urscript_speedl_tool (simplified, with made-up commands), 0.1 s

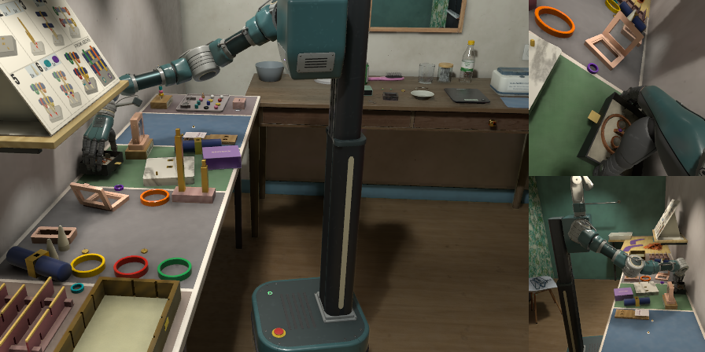R -497 667 1547, 0 100 0, -18 0 -98, 96, tips 15 -16 121, 21 110 122, 4 108 125, -12 108 121, -28 102 103. Base. Camera 707, 0 42 91, 100 0 0

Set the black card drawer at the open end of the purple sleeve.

speedl(in_tool([0.136, -0.012, -0.106, 0.00, 0.00, 0.00]), a=5)
rq_move(0)
set_thumb([-0.011, -0.019, 0.001])
set_index([0.000, 0.000, 0.000])
set_middle([0.000, 0.000, 0.000])
set_ring([0.000, 0.000, 0.000])
set_little([0.000, 0.000, 0.000])
set_base([0.000, 0.000, 0.00])
